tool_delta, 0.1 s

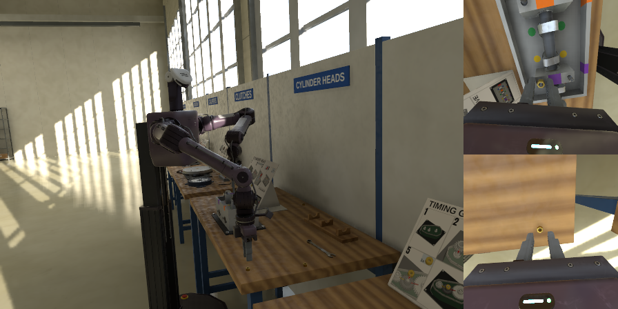R 26 521 1133, 1 100 0, 22 -1 -97, 25. L 1 426 1729, 0 100 0, -100 0 0, 20. Base. Camera 579, -1 13 99, 100 6 0

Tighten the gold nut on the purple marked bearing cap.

R500500500 L500500500500500450500 B500500500
